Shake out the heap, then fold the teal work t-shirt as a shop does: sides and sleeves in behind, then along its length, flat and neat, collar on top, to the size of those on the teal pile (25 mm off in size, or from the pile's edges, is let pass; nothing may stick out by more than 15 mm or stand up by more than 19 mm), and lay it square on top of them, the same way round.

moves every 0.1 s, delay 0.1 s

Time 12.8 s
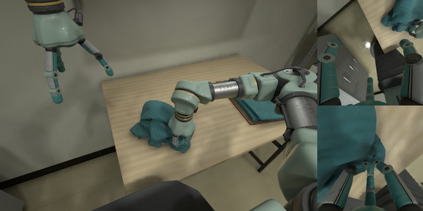C543 R519630332500600500537500407000t500496647i505504649m495504649e589563330 L446556331500600500593500538142t500582647i571459647m429459647e405508275 E478542

R507460488
R506460489
R503459493503500501500t500500499i497497497m503497497
R500458497505500502500i498498497m501498497
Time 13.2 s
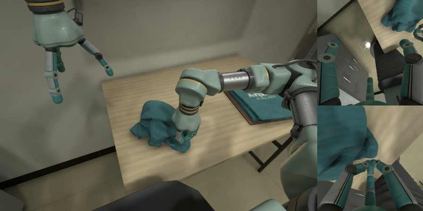C543 R522617329499600500538500407000t500496647i505504649m495504649e592555329 L446556331500600500593500538142t500582647i571459647m429459647e405508275 E478542

R497458501508500503500t500501499i498498497
R496458503508500503500t500511494i486492490m514492490
R495458504509500503500t500521487i474485479m526484479
R495458505509500503500t500518489i477486482m523486482
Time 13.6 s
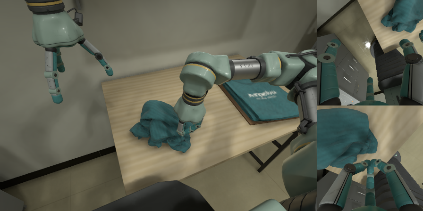C543 R521605330496600508537508408000t500494647i506504648m494504648e593548328 L446556331500600500593500538142t500582647i571459647m429459647e405508275 E478542

R495458505509500503500t500513493i483489488m517489488e499475497
R495460504509500503500t500506497i490494494m510494494
R496470502t500503498i494497496m506496496
R497482500504500502500t500503498i494497497m506497497
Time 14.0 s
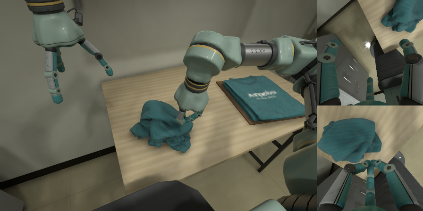C543 R520592332493598517537518409000t500494647i506504648m494505648e593541327 L446555331500600500593500538142t500582647i571459647m429459647e405508275 E478542

Ri494497496
L500499499
Rm506496496
hold
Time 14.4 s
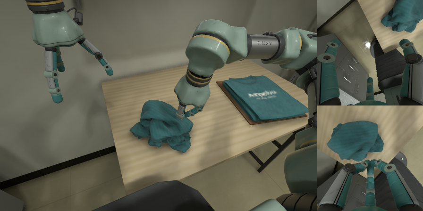C543 R519589332492598519537521409000t500494647i507505648m494505648e593540327 L446555331500600500593500538142t500582647i571459647m429459647e406508275 E478542

R500500499t500503498i494497497
R501507498t500496499i500500498m499500498
R502516497499500499500t500483501i512507500m487507500
R503523496t500478500i520512500m480512500
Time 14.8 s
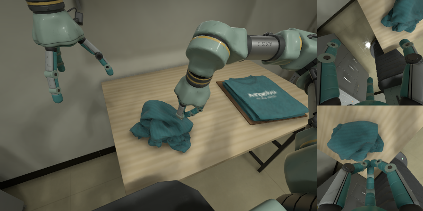C543 R519591332492598519537521409006t500488646i509506647m491506647e593541327 L446555331500600500593500538142t500582647i571459647m429459647e406508275 E478542

R503527496t500480500i519511500m482511500
R503528496
R503528495i505502500m495502500
R503527495499500500500t500499500
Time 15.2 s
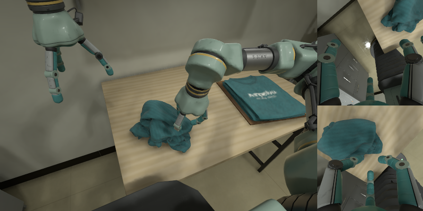C543 R520600331493598518537520409046t500469646i527516647m474516647e594546327 L446555331500600500593500538142t500582647i571459647m429459647e406508275 E478542

R503528495
R503527496
R503528496t500501500i499499499m501499499
R503528496499500499500
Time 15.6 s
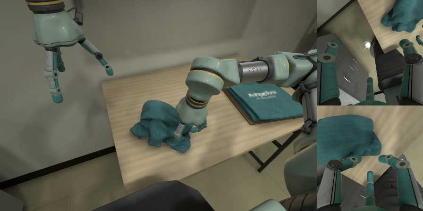C543 R521609330493598517537519409046t500469646i527516647m473516647e595551326 L446555331500600500593500538142t500582647i571459647m429459647e406508275 E478542

R504528495i499499500
R503527495
R503526496
R502523497
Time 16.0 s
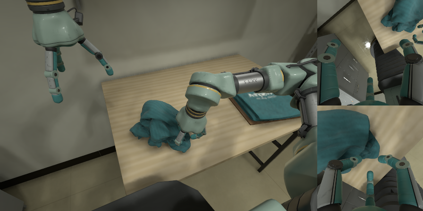C543 R523617329494598516537517409044t500469646i526515647m474515646e596555326 L446555331500600500593500538142t500582647i571459647m429459647e406508275 E478542

R500519499
R499516501500500500500
R498517502
R498518503
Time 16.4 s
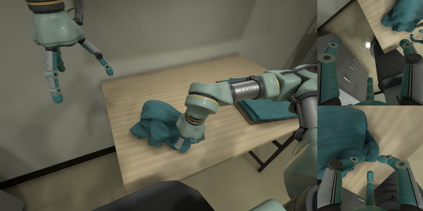C543 R523624330494598516537517409044t500469646i526515647m474515646e596560326 L446555331500600500593500538142t500582647i571459647m429459647e406508275 E478542

R498520503
R498519504
R498519504
R498517503
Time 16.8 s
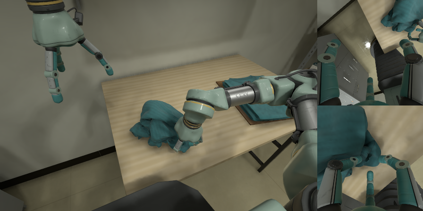C543 R522630331494599516537517409044t500469646i526515647m474515646e595563326 L446555331500600500593500538142t500582647i571459647m429459647e406508275 E478542

R498514502
R499509501
R499504500
hold
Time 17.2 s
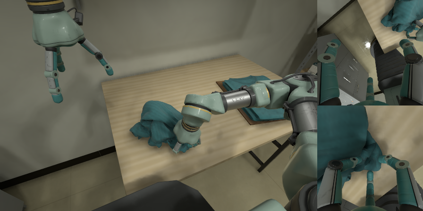C543 R522634332494599516537517409044t500469646i526515647m474515646e595565326 L446555331500600500593500538142t500582647i571459647m429459647e406508275 E478542

hold
hold
hold
Rt500500501
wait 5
R499500499498500499500
R499501499495500498500e495496504
R499503499493500497500t500500499
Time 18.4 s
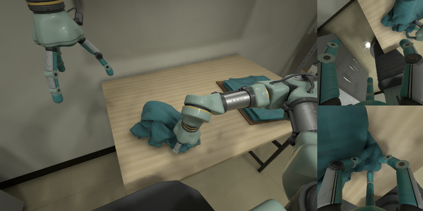C543 R522634332494599515537516408044t500470647i526515647m474515646e594566327 L446555331500600500593500538142t500582647i571459647m429459647e406508275 E478542

R499503500493500497500
hold
R500501499497500499500
hold
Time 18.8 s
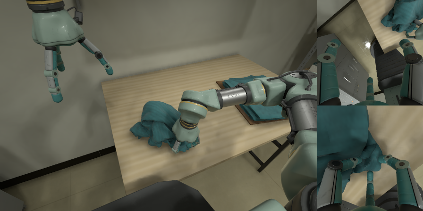C543 R522635332496599509537510408044t500470646i526515647m474515646e593564328 L446555331500600500593500538142t500582647i571459647m429459647e406508275 E478542

hold
Rt500499501i501501500
hold
Rt500502501i496498500m503498501
Rt500504501
Rt500504500i495497500m504498500
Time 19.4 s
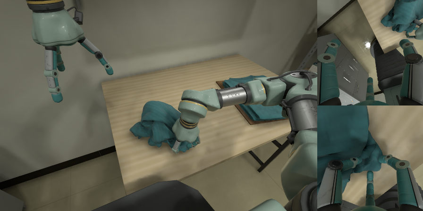C543 R522634332496600509537510408042t500471647i525514647m475514647e593564328 L446555331500600500593500538142t500582647i571459647m429459647e406508275 E478542

Rt500505500i495497500m505497500
Rt500506500i495497500m505497500
Ri495497500m505497500
Rt500500499i495497500m505497500
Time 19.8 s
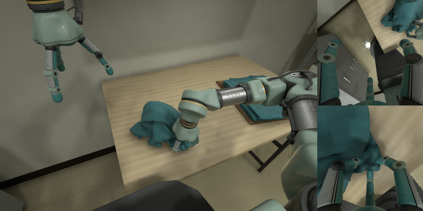C543 R522634333496599509537510408031t500474647i519511647m480511647e593564328 L446555331500600500593500538142t500582647i571459647m429459647e406508275 E478542

Ri495497500m505497500
Ri495497500m505497500
Ri494497499m505497499
Rt500499500i494497499m505497499
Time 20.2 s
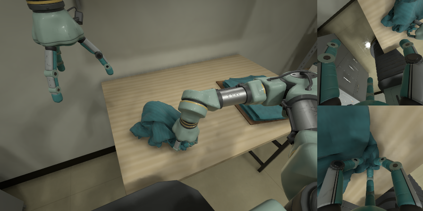C543 R522634332496600509537510408024t500473646i514508647m486508647e593564328 L446555331500600500593500538142t500582647i571459647m429459647e406508275 E478542

Ri494497499m505497499
Ri495497500m504498500
Rt500499501i495497500m504498500
Ri494497500m505497500
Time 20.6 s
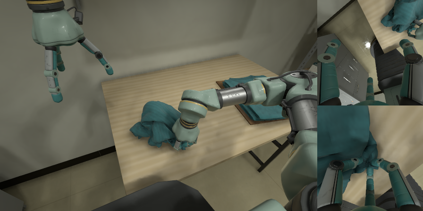C543 R522634332496600509537510408018t500472646i510505648m489506647e593564328 L446555331500600500593500538142t500582647i571459647m429459647e406508275 E478542

Ri493497499m506497500
Ri492496498m507497499
Ri496499498m508496498
Rt500513496i480490487m519490488
